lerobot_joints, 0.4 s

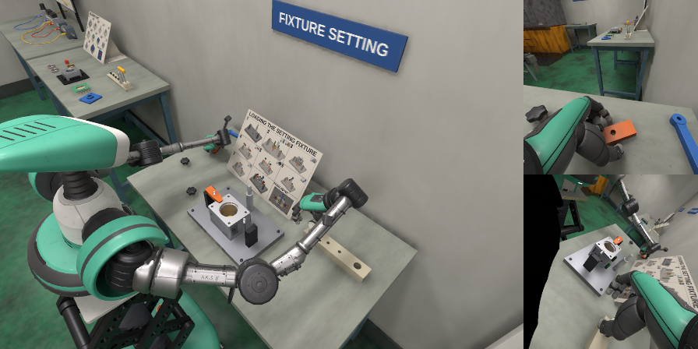R joints 72 46 -34 60 95 -115 -86, 519 -355 192, 0 0 -100, -19 98 0, 44, tips 15 17 124, 24 76 125, 7 77 125, -10 40 66, -21 39 59. L joints 68 14 -51 35 2 -93 147, 671 361 19, 47 28 -84, 51 -86 0, 29, tips 15 -17 124, 15 -78 125, 6 -43 74, -10 -40 66, -21 -39 60. Torso joints 274. Base. Camera 8 -691 963, 50 53 -68, 73 -68 0
{"right_j1.pos": 71.6, "right_j2.pos": 46.2, "right_j3.pos": -33.9, "right_j4.pos": 59.6, "right_j5.pos": 94.6, "right_j6.pos": -114.9, "right_j7.pos": -86.3, "right_grip.pos": 46, "right_thumb_x.pos": 15.0, "right_thumb_y.pos": 17.0, "right_thumb_z.pos": 124.4, "right_index_x.pos": 23.5, "right_index_y.pos": 76.3, "right_index_z.pos": 124.9, "right_middle_x.pos": 6.5, "right_middle_y.pos": 76.6, "right_middle_z.pos": 125.2, "right_ring_x.pos": -9.8, "right_ring_y.pos": 40.2, "right_ring_z.pos": 65.7, "right_little_x.pos": -21.5, "right_little_y.pos": 39.2, "right_little_z.pos": 59.4, "left_j1.pos": 67.7, "left_j2.pos": 13.7, "left_j3.pos": -50.9, "left_j4.pos": 35.1, "left_j5.pos": 2.3, "left_j6.pos": -92.7, "left_j7.pos": 147.1, "left_grip.pos": 30, "left_thumb_x.pos": 15.1, "left_thumb_y.pos": -16.8, "left_thumb_z.pos": 124.1, "left_index_x.pos": 14.9, "left_index_y.pos": -77.5, "left_index_z.pos": 125.5, "left_middle_x.pos": 5.9, "left_middle_y.pos": -43.4, "left_middle_z.pos": 74.1, "left_ring_x.pos": -9.9, "left_ring_y.pos": -39.9, "left_ring_z.pos": 66.4, "left_little_x.pos": -21.3, "left_little_y.pos": -39.2, "left_little_z.pos": 59.5, "t1.pos": 274.1, "forward.pos": 0.0, "left.pos": 0.0, "turn_left.pos": 0.0}

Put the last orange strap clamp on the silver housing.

{"right_j1.pos": 71.7, "right_j2.pos": 46.1, "right_j3.pos": -33.9, "right_j4.pos": 59.5, "right_j5.pos": 94.6, "right_j6.pos": -114.9, "right_j7.pos": -86.3, "right_grip.pos": 46, "right_thumb_x.pos": 15.1, "right_thumb_y.pos": 16.8, "right_thumb_z.pos": 124.4, "right_index_x.pos": 23.5, "right_index_y.pos": 76.7, "right_index_z.pos": 125.4, "right_middle_x.pos": 6.5, "right_middle_y.pos": 76.3, "right_middle_z.pos": 125.3, "right_ring_x.pos": -9.8, "right_ring_y.pos": 39.8, "right_ring_z.pos": 65.5, "right_little_x.pos": -21.1, "right_little_y.pos": 39.2, "right_little_z.pos": 59.4, "left_j1.pos": 68.2, "left_j2.pos": 12.6, "left_j3.pos": -51.0, "left_j4.pos": 32.2, "left_j5.pos": 2.1, "left_j6.pos": -90.9, "left_j7.pos": 147.3, "left_grip.pos": 27, "left_thumb_x.pos": 15.2, "left_thumb_y.pos": -19.8, "left_thumb_z.pos": 124.0, "left_index_x.pos": 14.9, "left_index_y.pos": -74.6, "left_index_z.pos": 125.5, "left_middle_x.pos": 5.8, "left_middle_y.pos": -43.5, "left_middle_z.pos": 74.2, "left_ring_x.pos": -9.9, "left_ring_y.pos": -39.9, "left_ring_z.pos": 66.5, "left_little_x.pos": -20.6, "left_little_y.pos": -38.6, "left_little_z.pos": 59.7, "t1.pos": 274.1, "forward.pos": 0.0, "left.pos": 0.2, "turn_left.pos": 0.0}
